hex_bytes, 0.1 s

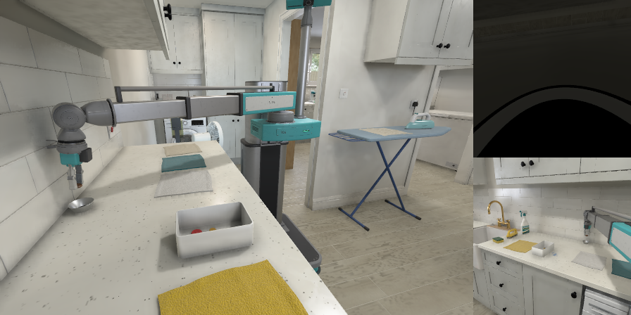R -472 263 571, -11 99 -3, -20 1 98, 27. Camera 1260, 0 31 95, 100 1 0

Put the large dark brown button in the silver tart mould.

7FE800813800800800A8E
